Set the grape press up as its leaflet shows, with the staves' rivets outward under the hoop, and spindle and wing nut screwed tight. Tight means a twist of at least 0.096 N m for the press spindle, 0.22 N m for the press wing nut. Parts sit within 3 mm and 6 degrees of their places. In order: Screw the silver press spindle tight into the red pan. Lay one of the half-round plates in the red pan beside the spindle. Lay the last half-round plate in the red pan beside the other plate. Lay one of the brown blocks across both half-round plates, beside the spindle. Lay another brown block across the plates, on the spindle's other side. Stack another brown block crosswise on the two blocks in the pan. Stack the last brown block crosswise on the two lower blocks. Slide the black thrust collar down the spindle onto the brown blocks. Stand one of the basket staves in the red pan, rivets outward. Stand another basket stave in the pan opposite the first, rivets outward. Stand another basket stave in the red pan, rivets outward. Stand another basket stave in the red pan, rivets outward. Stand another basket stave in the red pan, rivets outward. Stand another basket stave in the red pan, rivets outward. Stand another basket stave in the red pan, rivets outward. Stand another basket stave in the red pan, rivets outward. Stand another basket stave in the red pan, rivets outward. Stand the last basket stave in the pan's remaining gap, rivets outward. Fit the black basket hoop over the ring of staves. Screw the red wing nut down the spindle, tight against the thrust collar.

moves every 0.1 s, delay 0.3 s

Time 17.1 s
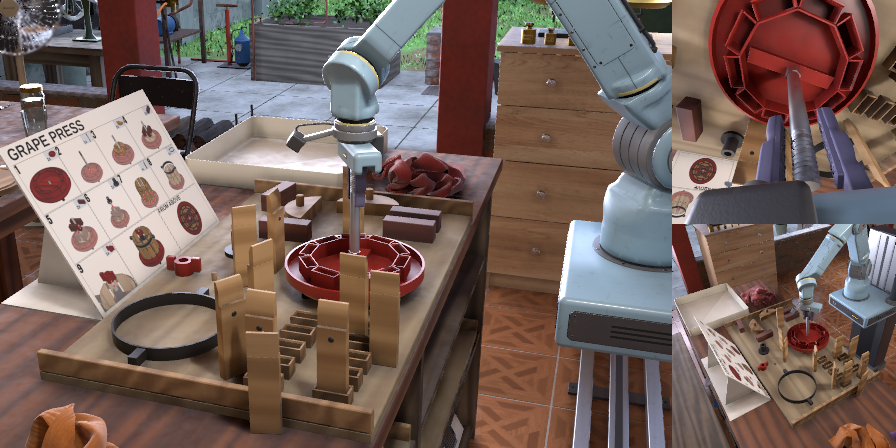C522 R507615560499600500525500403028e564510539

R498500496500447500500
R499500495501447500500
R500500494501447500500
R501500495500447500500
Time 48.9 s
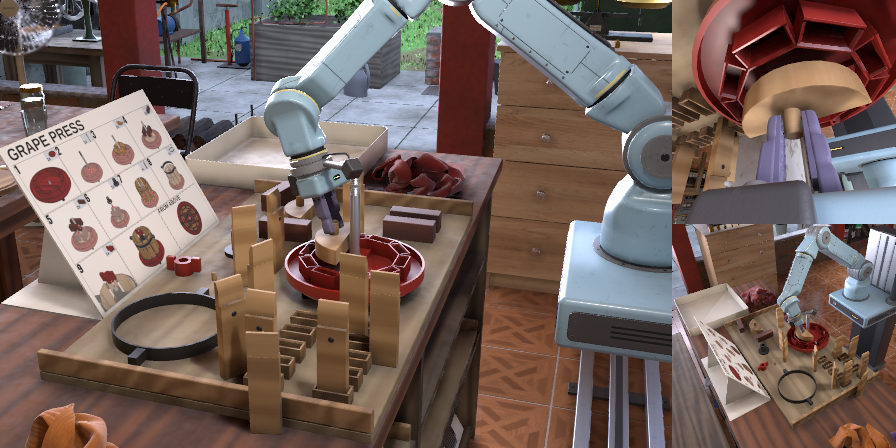C522 R498629557529594481554500584015e546529572

R500514499500500501500
R500513499
R500510500
R500506501
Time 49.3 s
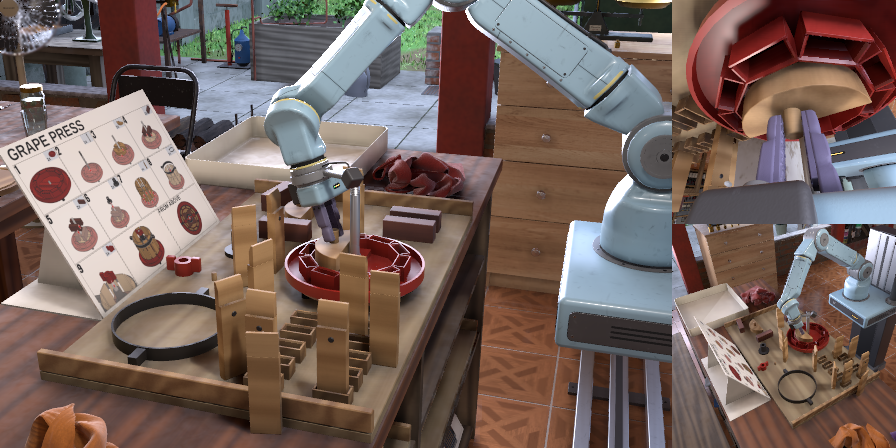C522 R498633558529594481554500584015e544531573

hold
R500500500
hold
R500500500500500500510
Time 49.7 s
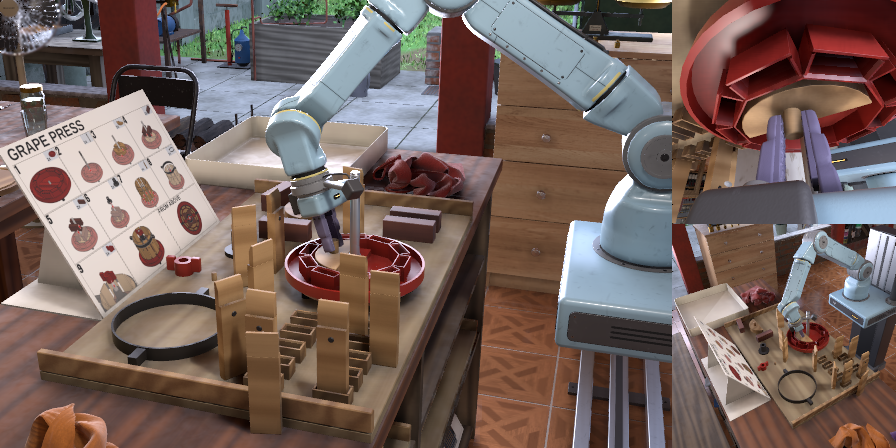C522 R498637558528594482554500584015e543534574

R500500500500500500508
hold
hold
hold
hold
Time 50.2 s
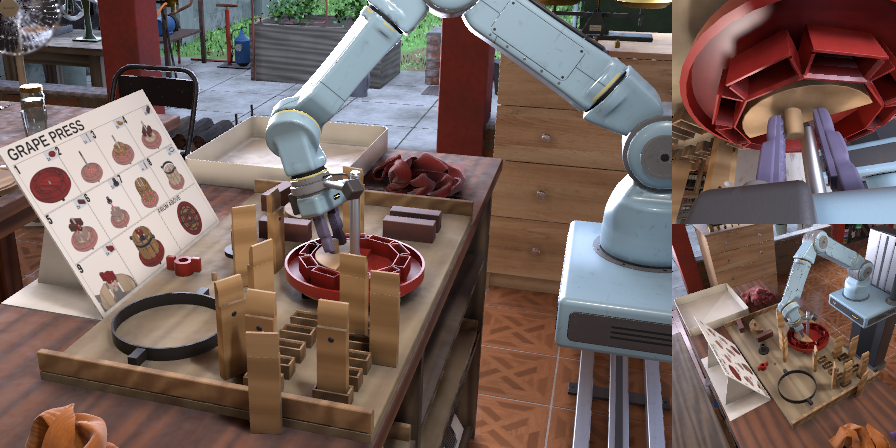C522 R498637558529594482554500584023e543534573

R500497499
R499494499
R499492499
R500491500
R500487500
R500483501500500500507
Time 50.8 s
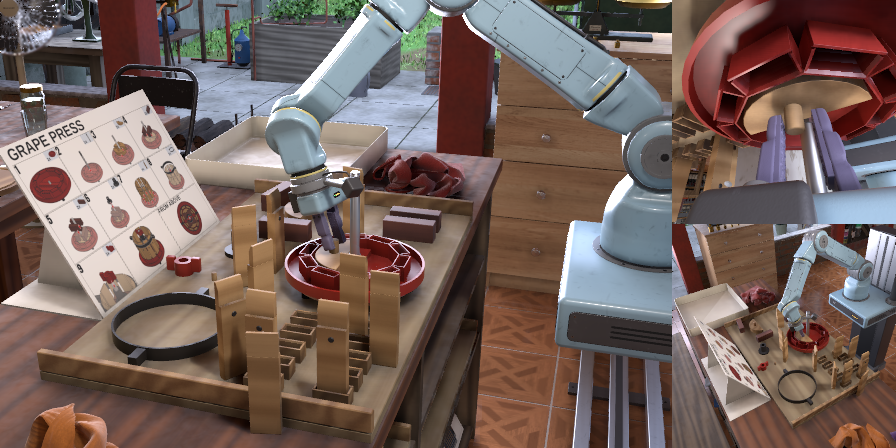C522 R498636557528594482554500584023e543533573

R499478507
R497476516
R494484530
R492497541
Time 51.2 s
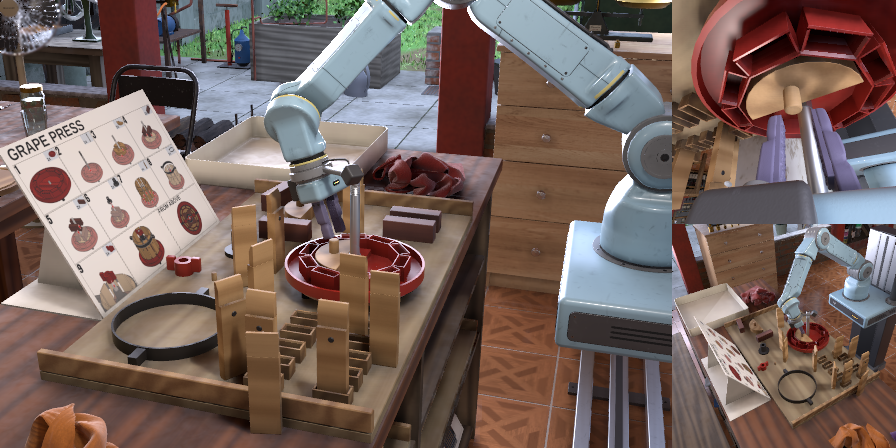C522 R498631557528594482554500584023e545530573

R491506548
R491510549
R491511547
R491511548
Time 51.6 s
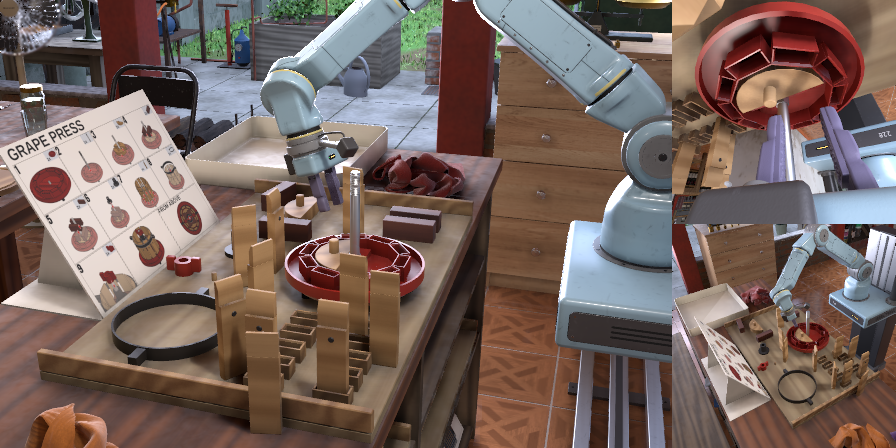C522 R495623570528594482554500584030e547529577

R491512549
R491512549
R490512547
R491511547
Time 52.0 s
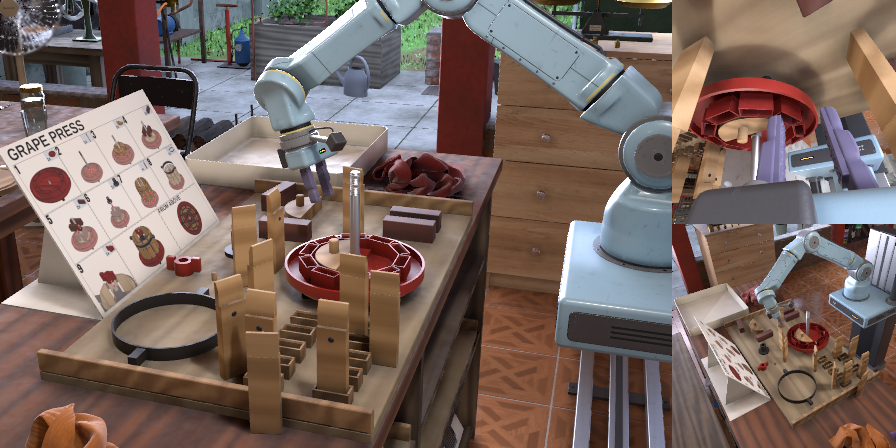C522 R492627588529594482554500584030e545538587

R491511547
R492511544500501500500
R494510532
R496507522
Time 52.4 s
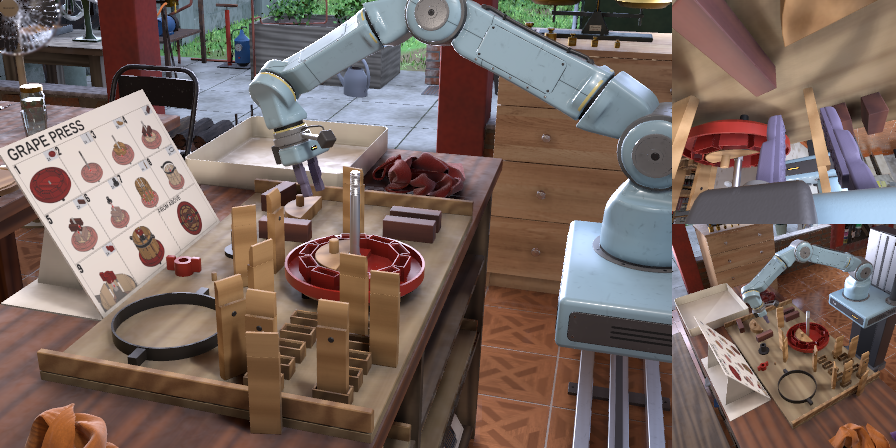C522 R487633612529594482554500584030e542551596

R497503510
R499502503
hold
hold
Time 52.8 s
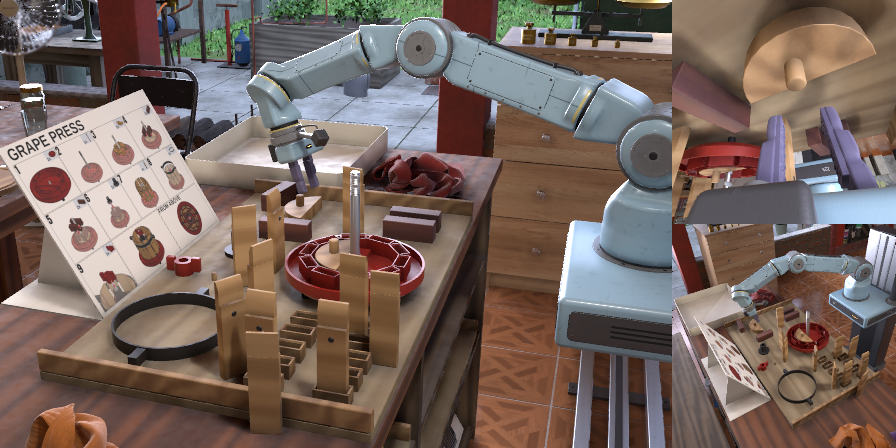C522 R484636626529594481555500584030e539565602

R494506504
R489513508501499500500
R491518506
R497515502
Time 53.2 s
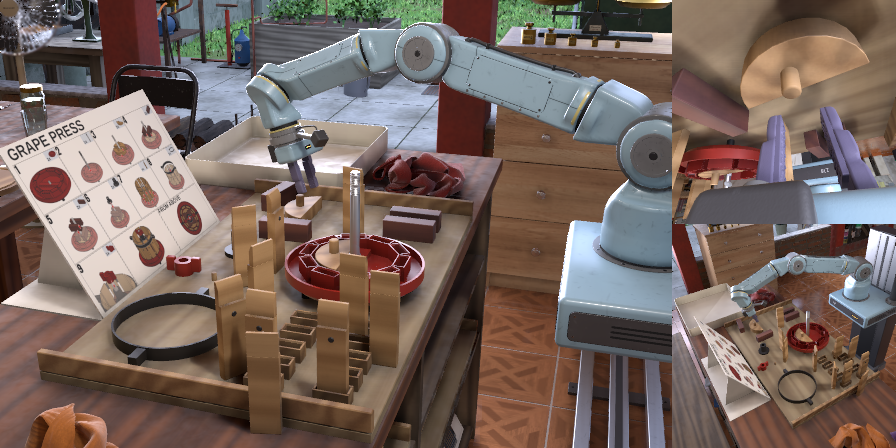C522 R484637628529594481555500584030e539566602

R500509502
R501503503
hold
hold
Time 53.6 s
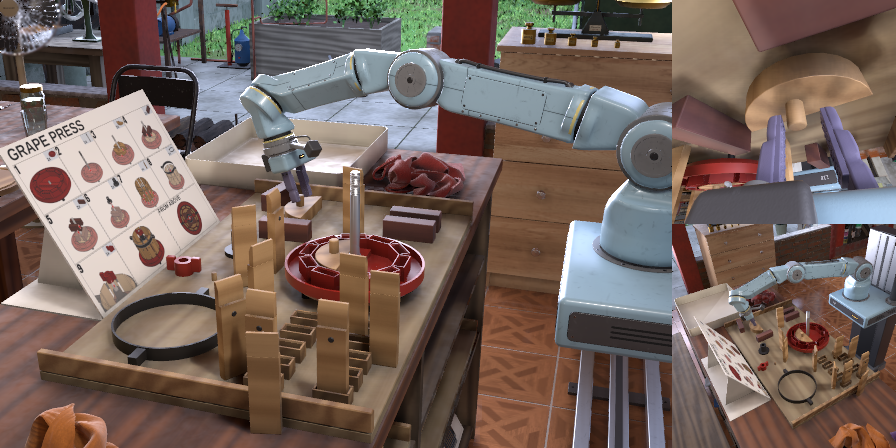C522 R481643630529594482554499584030e536577602

hold
R500500500500500500470
hold
hold
hold
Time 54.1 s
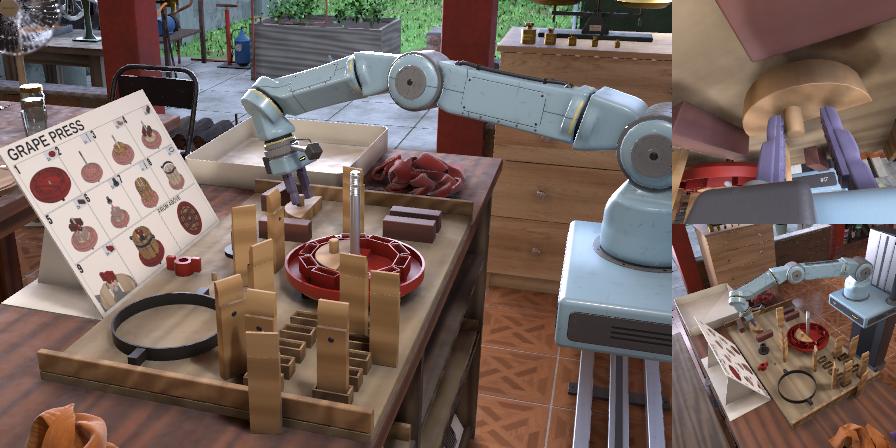C522 R481644631529594482554499584030e536578603

hold
hold
hold
hold
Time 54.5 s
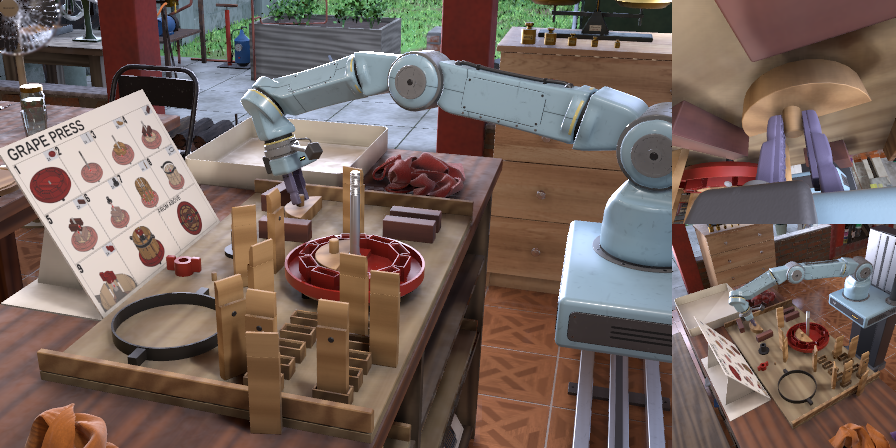C522 R481644631529594482554499584015e536578603

R500489499
R500476499
R501461498500497500500
R503453496500493500500
R506450490500488500500
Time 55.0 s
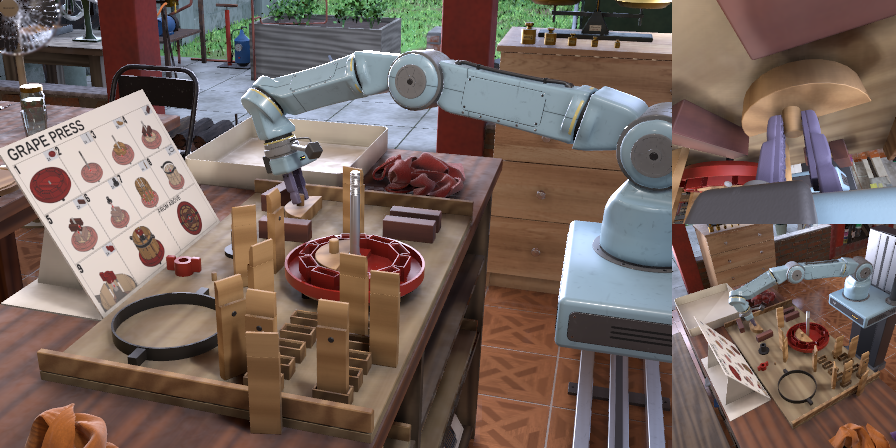C522 R481642631529594482554499584015e536576602

R509452485500482499500
R511458479500474499500e512452485
R513464475500469500500
R515471474500467500500
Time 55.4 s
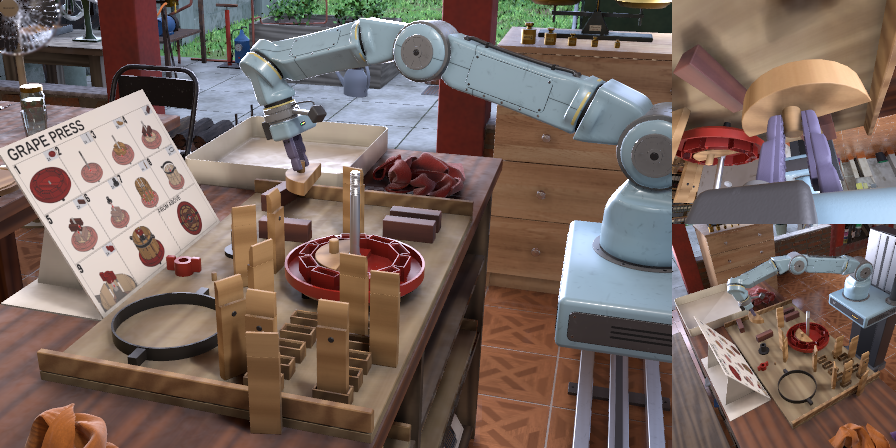C522 R482623629530594485545500589015e539562599

R514479474500467499500
R513485473500467499500
R514488473500467500500
R514489473500467500500
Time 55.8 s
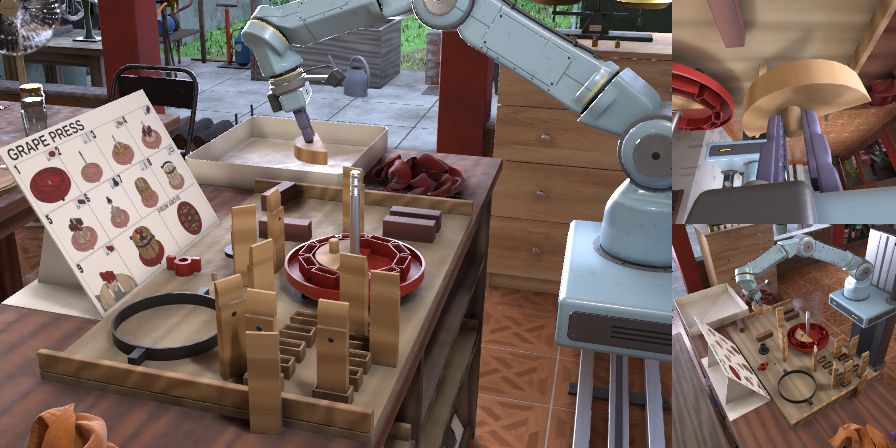C522 R487608620534594498509499600015e545540592

R513490474500467500500
R512491474500468500500
R512491473500467500500
R512490472500467500500
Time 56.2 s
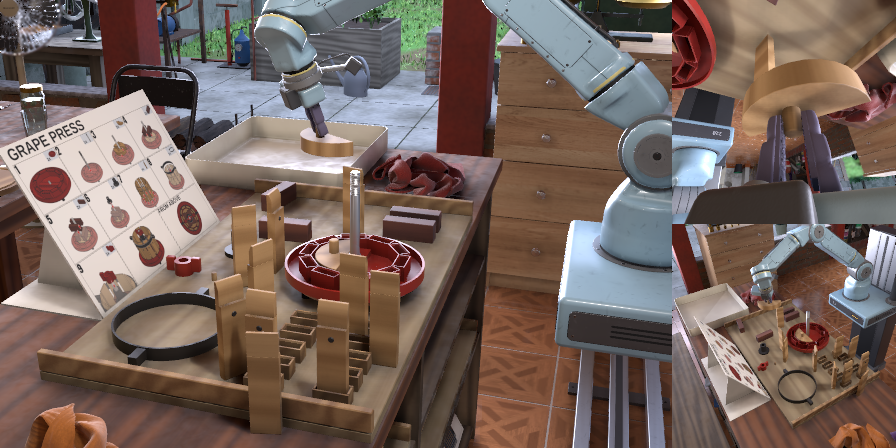C522 R495601607530594517452500588015e554525584

R512490473500467500500
R512491473500468500500e524480491
R512491472500468500500e525482492
R512491472500467500500
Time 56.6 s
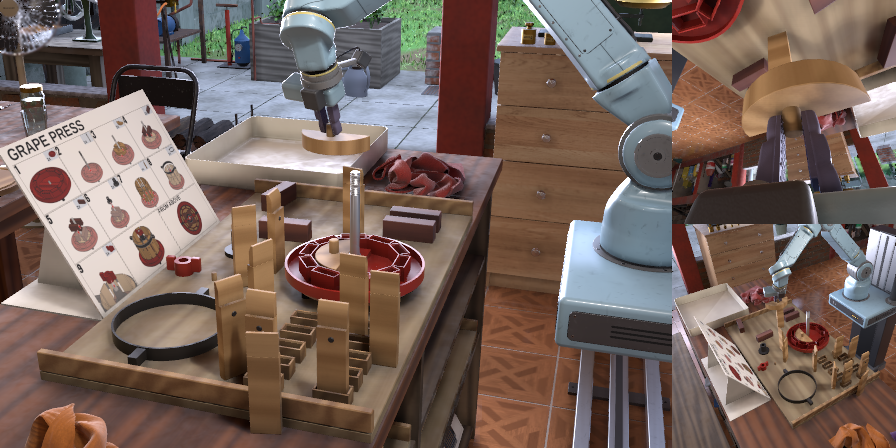C522 R500598595518594530415500553015e563514577

R513491472499467500500
R512491472499467500500
R512491472500468500500
R512491471500468500500
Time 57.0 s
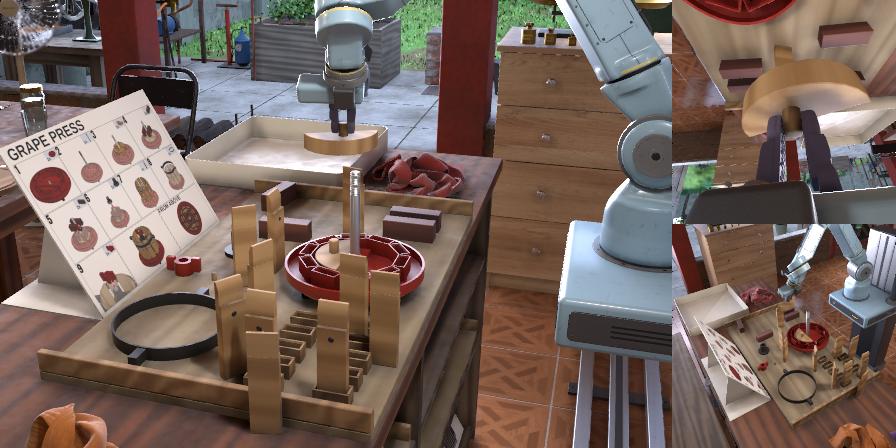C522 R505594584504594535401500511015e574505573

R512491471500467499500
R512494471500468499500
R511498472500470500500
R509509478499476500500
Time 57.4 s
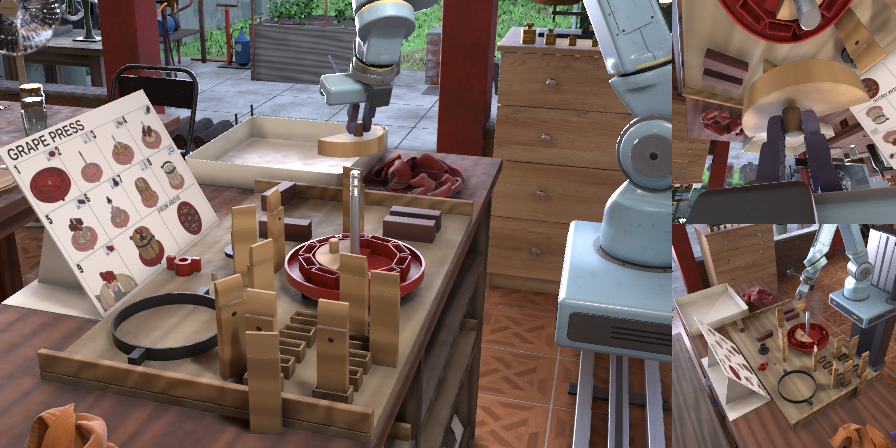C522 R510590572487594532408500461015e586499568

R507520485499483500500
R503529492500491500500
R501534497500497500500
R499540500
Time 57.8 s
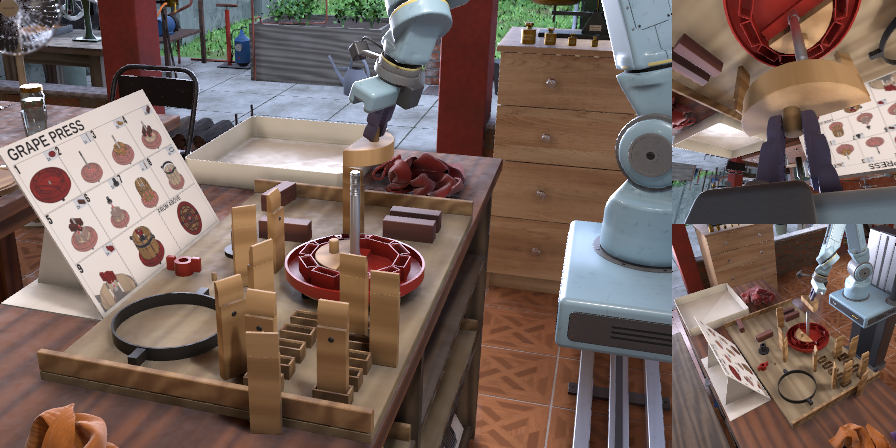C522 R516590558473594522439501421015e593495565

R500547500
R500549500e461519503
R501547500e461521502
R501538500e469519500
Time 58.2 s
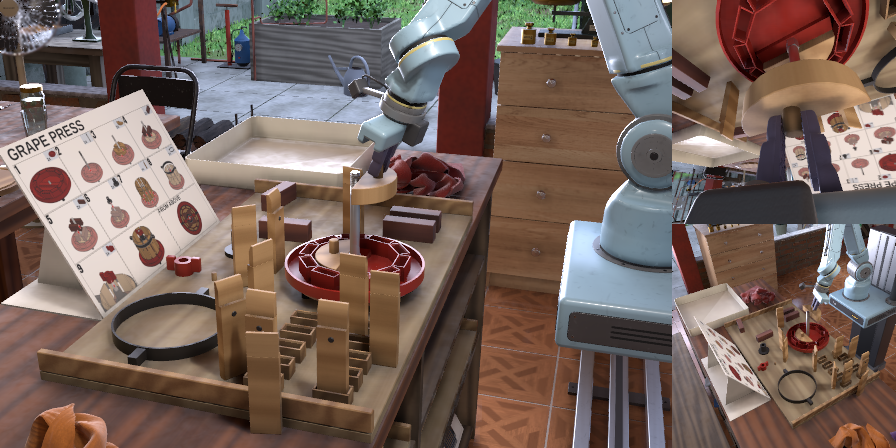C522 R516605556471594520446501416015e584499567

R500525499e479514499
R501512500e490507499
R500504501e497502500
R500500500
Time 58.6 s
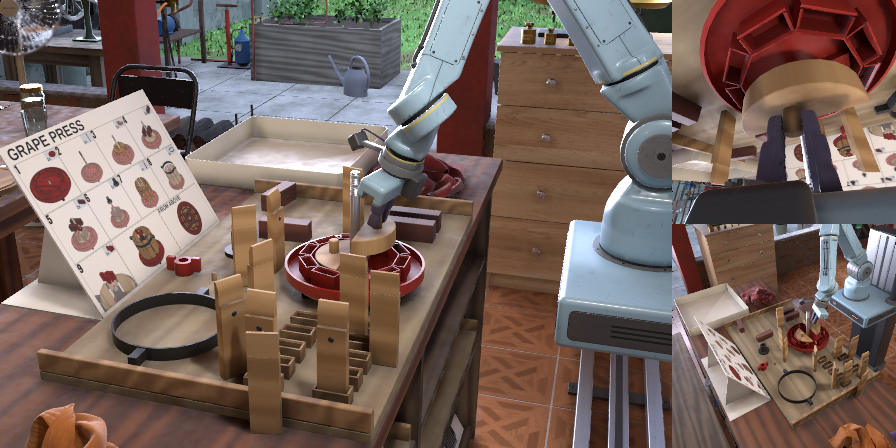C522 R516624556471594520446501416015e568508568

hold
hold
hold
hold
R500499501
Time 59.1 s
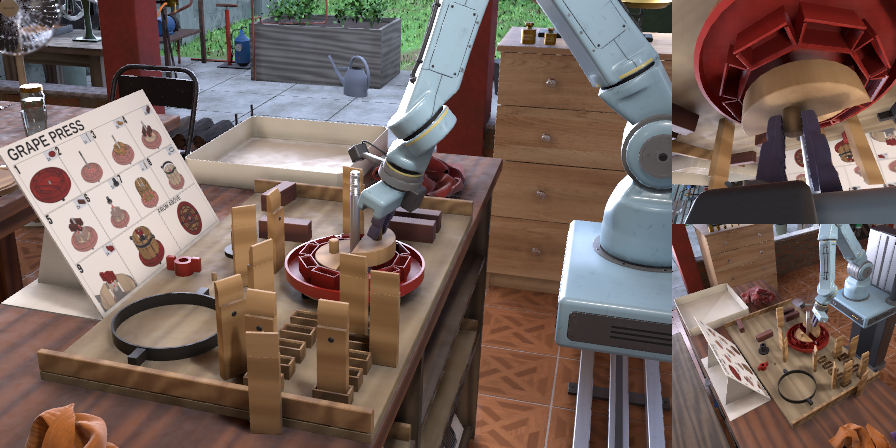C522 R516629556471594520446501416015e565510567

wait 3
R500505500
R500511499499499500500
R500514499
R500515500
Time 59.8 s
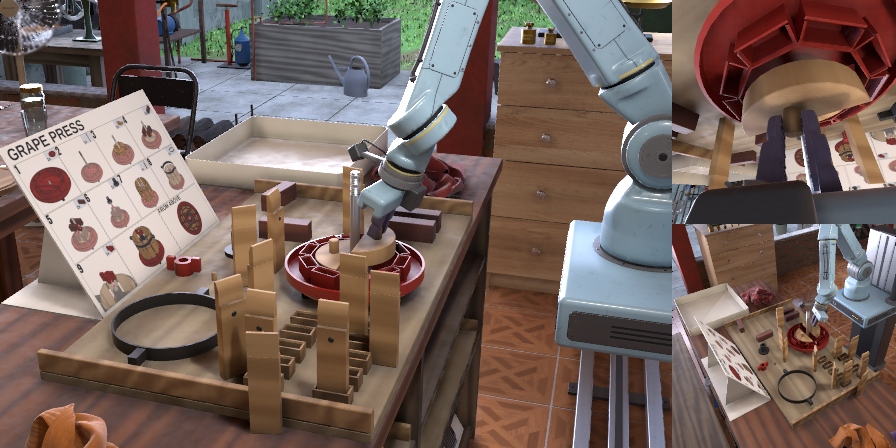C522 R516628556471594520446501416015e565510567

R500514500
R500511500
R500506500
hold
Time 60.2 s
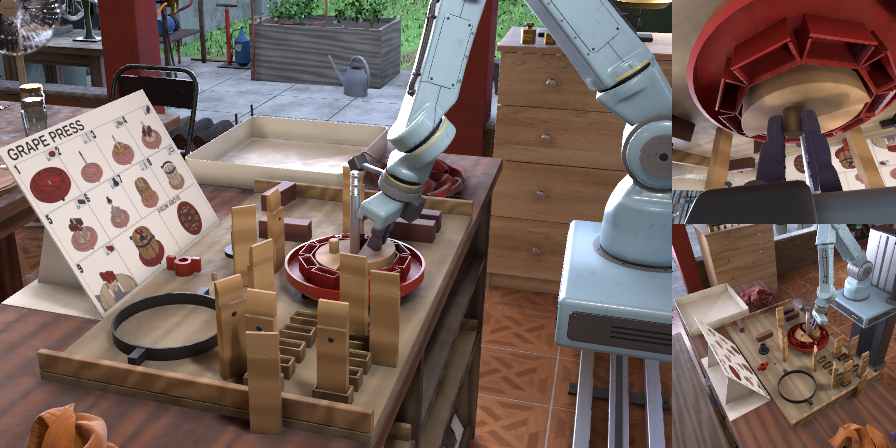C522 R516634556471594519447500415015e560513568

hold
R500492500
R500482500
R500478500
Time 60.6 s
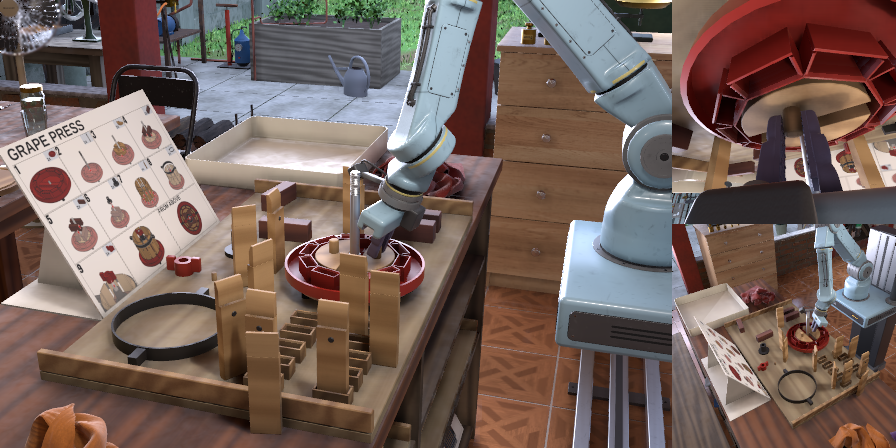C522 R516637556470594519447500415015e558515569

R500481500
R500489500
hold
hold
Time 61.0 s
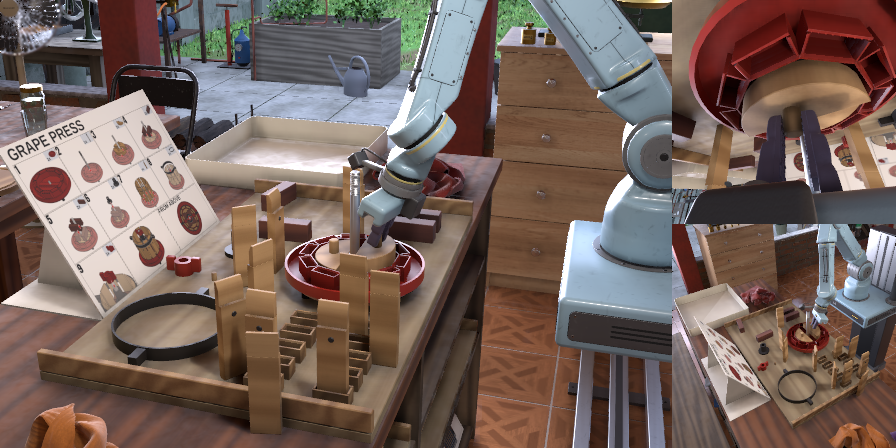C522 R516632556471594519447500415015e563511567

hold
R500504500
R499510500
R499515500500500499500
